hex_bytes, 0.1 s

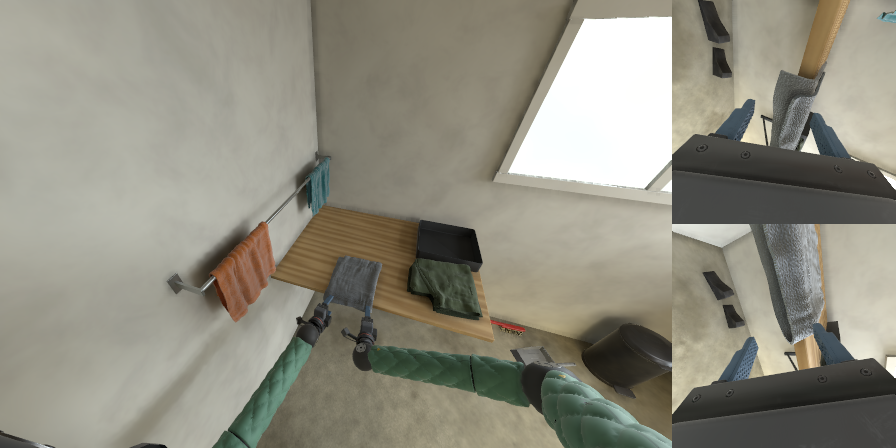R 134 937 540, 16 34 93, 9 -94 33, 78. L -31 940 598, 38 34 86, 12 -94 32, 78. Base. Head 9 37. Camera 1706, 0 61 79, 100 0 0

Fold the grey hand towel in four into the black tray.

7EE83688E80080080049180E8388908008008004A9800800800800800
